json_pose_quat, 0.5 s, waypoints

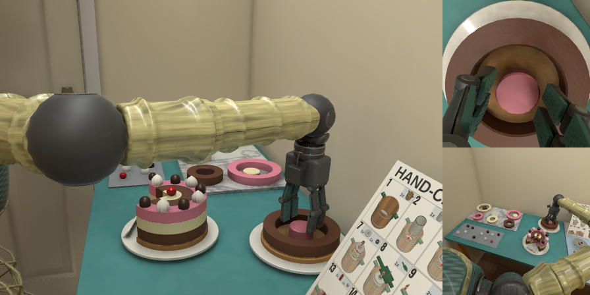R 694 -650 61, 0 1 -100, 18 -98 -1, 56. Camera 105 -1199 481, 53 79 -32, 83 -55 2
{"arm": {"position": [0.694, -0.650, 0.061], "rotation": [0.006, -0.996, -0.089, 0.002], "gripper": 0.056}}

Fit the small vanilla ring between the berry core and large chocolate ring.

{"arm": {"position": [0.705, -0.547, 0.083], "rotation": [0.006, -0.996, -0.089, 0.003], "gripper": 0.055}}
